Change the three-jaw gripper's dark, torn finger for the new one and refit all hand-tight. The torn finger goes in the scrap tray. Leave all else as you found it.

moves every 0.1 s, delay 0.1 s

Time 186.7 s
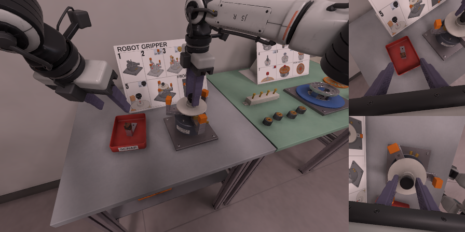C543 R517583353500600500541500409045e567519297 L458570328508588546599500484070e384524270 E499543

R500500500500441500500
R500500500500441500500
R500500500500441500500
R499500500500441500500
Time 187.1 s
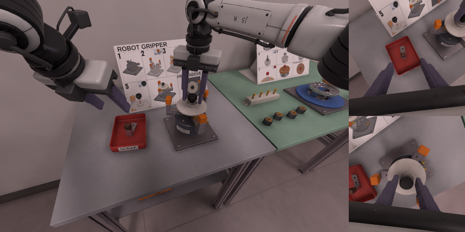C543 R517583353500600500597500474045e567521297 L458570328508588546599500484070e384524270 E499543

R499500500500440500500
R500500500500440500500
R500500500500441500500
R500500500500441500500
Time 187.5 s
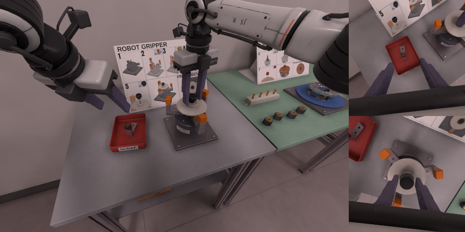C543 R517583353500600500580500560045e567523298 L458570328508588546599500484070e384524270 E499543

R500500500500441500500
R500501500500441500500
R500500500500441500500
R500500500500441500500
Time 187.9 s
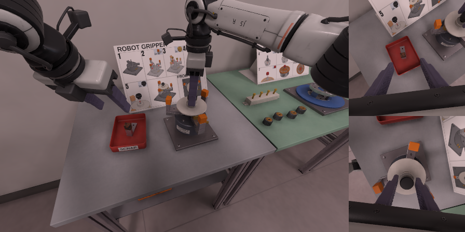C543 R517583353500600500504500600045e567524298 L458570328508588546599500484070e384524270 E499543

R500500500500441500500
R500500500500441500500
R500500500500441500500e500499500
R500500500500441500500
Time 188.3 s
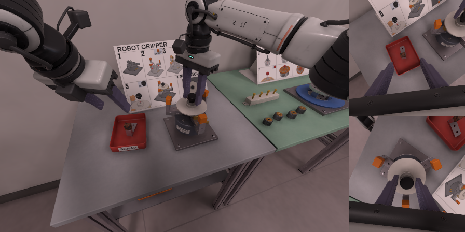C543 R517583353500600500433500574045e567525298 L458570328508588546599500484070e384524270 E499543

R500500500500441500500
R500500500500441500500
R500500500500454500500
R500500500500478499500
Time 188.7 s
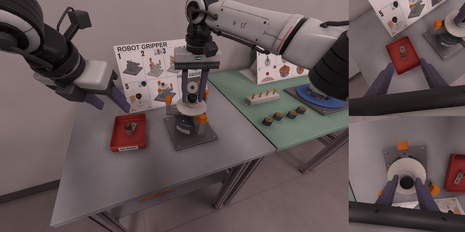C543 R517583353499600500401499485045e568526298 L458571328508588546599500484070e384524270 E499543

hold
R500500500500500500500
hold
hold
